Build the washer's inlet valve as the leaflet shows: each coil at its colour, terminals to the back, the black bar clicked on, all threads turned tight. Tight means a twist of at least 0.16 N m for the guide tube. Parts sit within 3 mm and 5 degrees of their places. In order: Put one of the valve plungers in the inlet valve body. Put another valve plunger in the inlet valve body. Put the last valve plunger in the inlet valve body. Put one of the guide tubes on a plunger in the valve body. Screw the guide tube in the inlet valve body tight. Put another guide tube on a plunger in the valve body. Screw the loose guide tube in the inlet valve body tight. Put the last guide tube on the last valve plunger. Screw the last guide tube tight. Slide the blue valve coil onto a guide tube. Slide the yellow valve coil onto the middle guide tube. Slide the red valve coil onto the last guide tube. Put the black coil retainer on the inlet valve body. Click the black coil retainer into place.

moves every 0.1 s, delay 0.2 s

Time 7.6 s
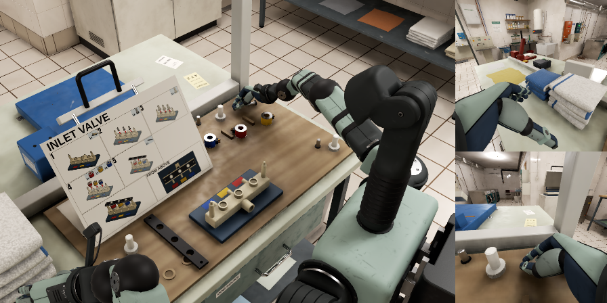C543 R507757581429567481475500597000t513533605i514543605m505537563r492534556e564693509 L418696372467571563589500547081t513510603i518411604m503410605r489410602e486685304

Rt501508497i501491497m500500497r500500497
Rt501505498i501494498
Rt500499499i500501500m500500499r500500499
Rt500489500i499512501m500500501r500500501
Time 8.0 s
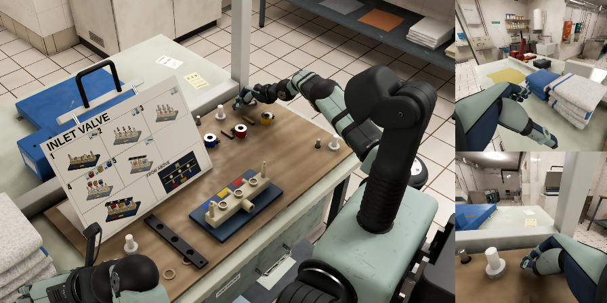C543 R506757581429567481475500597000t512534605i514542605m505537560r492534553e564693509 L418696372467571563589500547081t513510603i518411604m503410605r489410602e486685304

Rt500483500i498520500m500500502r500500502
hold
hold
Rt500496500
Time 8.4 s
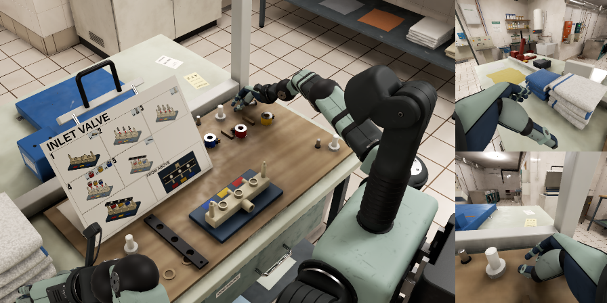C543 R506756581429567481475500597011t512522605i513556606m505537562r492534555e564693509 L418696372467571563589500547081t513510603i518411604m503410605r489410602e486685304

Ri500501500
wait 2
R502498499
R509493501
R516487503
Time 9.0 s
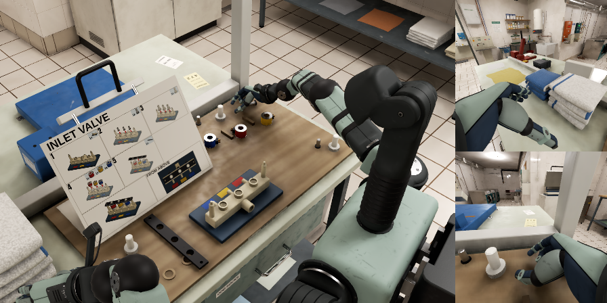C543 R507756581429567481475500597021t512516605i512563606m505537562r492534555e564692509 L418696372467571563589500547081t513510603i518411604m503410605r489410602e486685304

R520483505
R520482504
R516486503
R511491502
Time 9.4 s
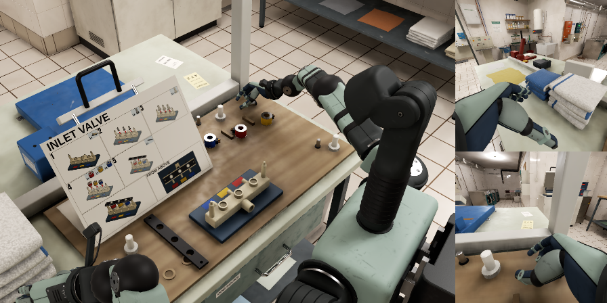C543 R513751582429567481475500597021t512516605i512563606m505537562r492534555e568688510 L418696372467571563589500547081t513510603i518411604m503410605r489410602e486685304

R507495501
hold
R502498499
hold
